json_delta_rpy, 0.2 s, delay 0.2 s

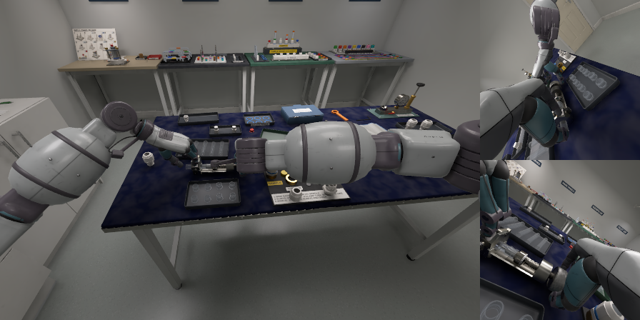R 785 -26 31, 26 -1 -96, 96 -2 26, 33, tips 23 22 153, 22 94 154, 9 56 79. L 769 180 60, 27 -12 -95, -1 99 -13, 17, tips 21 -32 153, 23 -84 155, 9 -55 93. Base. Head -1 40. Camera 251 -3 506, 76 -2 -64, -2 -100 0

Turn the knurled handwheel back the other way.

{"right": {"position": {"x": -0.2, "y": 0.7, "z": 0.1}, "grip": 0.13, "thumb": {"thumb_x": -0.2, "thumb_y": 3.2, "thumb_z": 0.7}, "index": {"index_x": 0.9, "index_y": -8.3, "index_z": 0.1}, "middle": {"middle_x": 0.0, "middle_y": 0.0, "middle_z": -1.5}}, "left": {"grip": 0.12}}
